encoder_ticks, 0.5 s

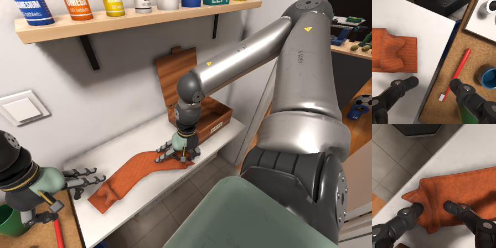R joints -34 121 27 142 -60 5 116, 354 -299 860, 5 4 -100, 72 70 6, 27, tips 0 -24 145, 23 100 132, 0 21 146, -23 100 132. L joints 122 21 -110 116 -70 23 105, 439 58 934, 0 0 -100, -18 98 0, 42, tips 0 30 145, 23 -100 132, 0 -29 146, -23 -100 132. Torso joints 635. Base. Camera 111 -61 1366, 50 -52 -69, -72 -70 0
1662,3420,2352,3666,1361,2103,3365,27,0,-24,145,23,100,132,0,21,146,-23,100,132,3431,2282,802,3370,1254,2310,3242,42,0,30,145,23,-100,132,0,-29,146,-23,-100,132,635,0,0,2048

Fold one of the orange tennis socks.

1647,3435,2362,3657,1374,2104,3372,12,0,-17,145,23,103,129,0,12,146,-23,103,129,3431,2281,802,3370,1254,2310,3242,42,0,31,145,23,-103,129,0,-29,146,-23,-104,128,635,0,0,2048
